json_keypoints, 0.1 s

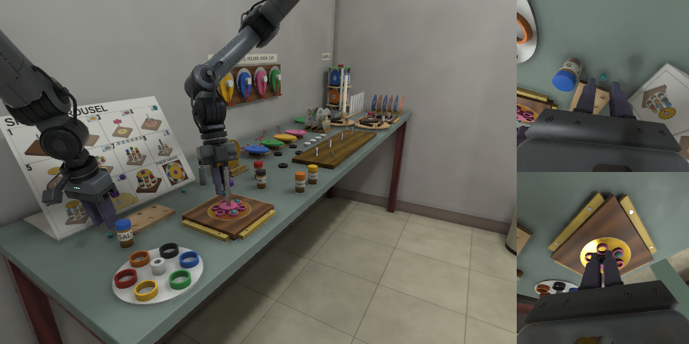R 260 -19 842, -23 13 -96, -49 -87 0, 12. L 396 234 830, 6 -20 -98, 96 27 0, 28. Base. Camera -257 527 1164, 55 -76 -35, -81 -58 -3
{"right": {"points": [288.1, -33.8, 958.1, 268.0, -5.0, 842.3, 252.6, -32.6, 842.4]}, "left": {"points": [389.6, 258.1, 947.3, 419.2, 240.2, 830.0, 373.3, 227.4, 830.0]}, "base": [0.0, 0.0, 0.000]}

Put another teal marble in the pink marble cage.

{"right": {"points": [288.4, -34.1, 958.4, 265.6, -10.3, 842.6, 255.8, -27.7, 842.6]}, "left": {"points": [389.6, 258.5, 941.4, 419.7, 240.4, 824.2, 373.7, 228.0, 824.0]}, "base": [-0.1, 0.1, 0.000]}
